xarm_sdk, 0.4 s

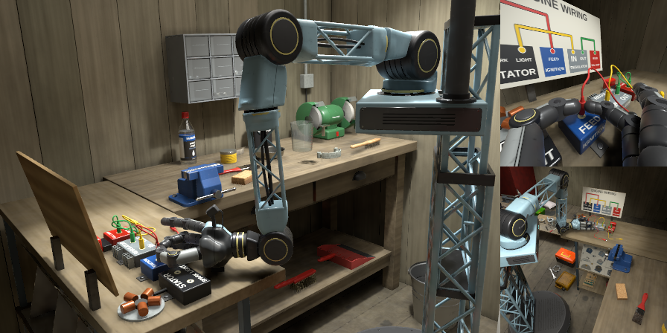R 586 549 63, 96 28 -3, 28 -96 -1, 4, tips 0 -17 159, 30 95 176, 0 11 161, -30 95 176. Base. Camera 32 1384 510, 34 -91 -25, -94 -34 -4
arm.set_servo_cartesian([586.5, 548.9, 62.9, -167.8, -88.1, 3.9])
arm.set_gripper_position(25)
arm.move_thumb(0.0, -16.9, 158.7)
arm.move_index(30.3, 94.7, 176.3)
arm.move_middle(0.0, 10.8, 161.2)
arm.move_ring(-30.3, 95.0, 176.4)
base.move(0.0, 0.0, 0.0)

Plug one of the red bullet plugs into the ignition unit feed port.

arm.set_servo_cartesian([590.1, 550.9, 62.1, -177.9, -81.9, 14.0])
arm.set_gripper_position(60)
arm.move_thumb(0.0, -20.6, 158.5)
arm.move_index(30.3, 96.6, 175.4)
arm.move_middle(0.0, 15.5, 161.0)
arm.move_ring(-30.3, 96.9, 175.4)
